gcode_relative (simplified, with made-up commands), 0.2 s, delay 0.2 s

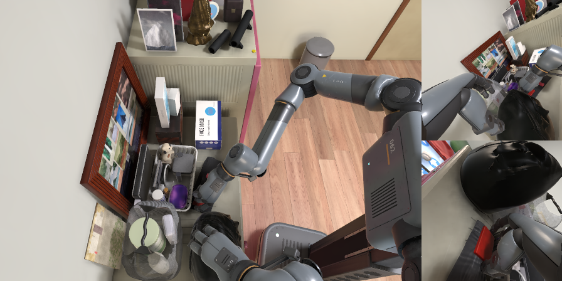R 590 47 1128, 54 -3 -84, 21 97 10, 39, tips 14 9 124, 27 83 125, 6 45 63, -13 42 57. L 494 235 1361, 11 -18 -98, -89 41 -18, 62, tips 17 -8 124, 27 -86 125, 6 -87 125, -16 -86 121. Camera 494 361 2058, 10 -50 -86, -97 -22 2

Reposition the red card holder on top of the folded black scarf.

T1 G91 G1 X-5.4 Y-1.2 Z-0.3 A-0.1 B0.1 C1.4 S23.4
